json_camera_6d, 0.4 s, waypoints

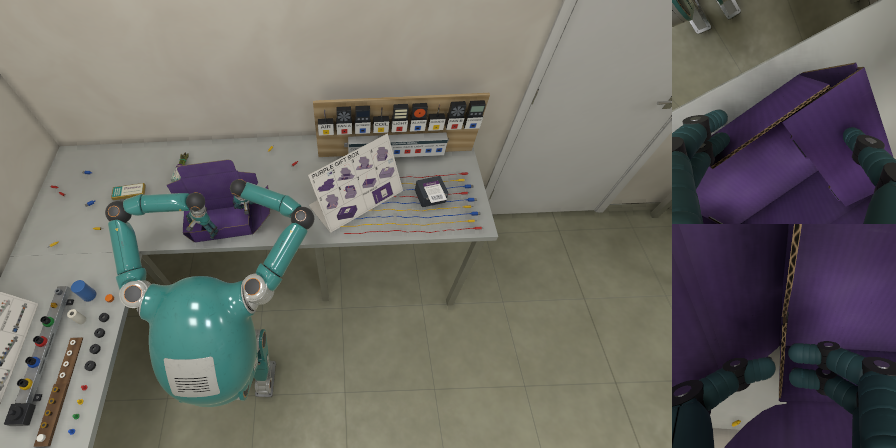R -406 -93 1969, -4 23 97, -96 25 -10, 10, tips 0 -16 129, 12 12 131, -12 12 130. L -592 18 1887, -16 46 87, -87 -48 9, 106, tips 0 64 144, 12 -59 147, -12 -59 146. Base. Camera 1646, -4 -55 -83
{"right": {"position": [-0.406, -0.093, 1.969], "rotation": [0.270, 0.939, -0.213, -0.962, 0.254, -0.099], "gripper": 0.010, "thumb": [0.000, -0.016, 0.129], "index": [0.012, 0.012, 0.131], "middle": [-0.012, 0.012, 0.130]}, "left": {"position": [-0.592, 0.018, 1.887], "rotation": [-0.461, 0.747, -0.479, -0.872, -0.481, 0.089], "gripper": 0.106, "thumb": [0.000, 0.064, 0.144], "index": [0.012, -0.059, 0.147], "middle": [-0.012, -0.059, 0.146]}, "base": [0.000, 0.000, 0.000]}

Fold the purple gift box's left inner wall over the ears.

{"right": {"position": [-0.395, -0.132, 1.901], "rotation": [0.630, 0.740, -0.235, -0.776, 0.584, -0.238], "gripper": 0.077, "thumb": [0.000, -0.052, 0.145], "index": [0.012, 0.046, 0.145], "middle": [-0.012, 0.047, 0.145]}, "left": {"position": [-0.595, 0.025, 1.899], "rotation": [-0.458, 0.744, -0.487, -0.881, -0.453, 0.137], "gripper": 0.090, "thumb": [0.000, 0.049, 0.147], "index": [0.012, -0.060, 0.146], "middle": [-0.012, -0.056, 0.147]}, "base": [0.000, 0.000, 0.000]}
